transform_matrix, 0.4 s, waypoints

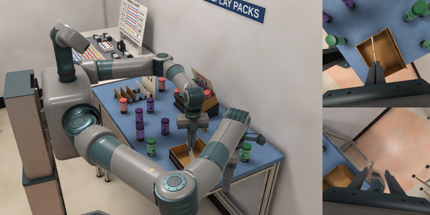R 523 -439 197, 0 0 -100, -63 -77 0, 66. L 515 -139 123, 0 0 -100, 97 -25 -1, 2. Base. Camera 24 -1156 1025, 28 80 -53, 94 -33 0
right matrix: 0.774 -0.634 0.000 0.523 -0.634 -0.774 0.003 -0.439 -0.002 -0.002 -1.000 0.197; gripper: 0.066
left matrix: 0.247 0.969 -0.005 0.515 0.969 -0.247 0.004 -0.139 0.003 -0.006 -1.000 0.123; gripper: 0.002
base: 0.000 0.000 0.000

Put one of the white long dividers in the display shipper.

right matrix: 0.774 -0.634 0.000 0.523 -0.634 -0.774 0.001 -0.439 -0.001 -0.001 -1.000 0.198
left matrix: 0.226 0.974 0.002 0.515 0.974 -0.226 0.002 -0.138 0.002 0.002 -1.000 0.106; gripper: 0.000
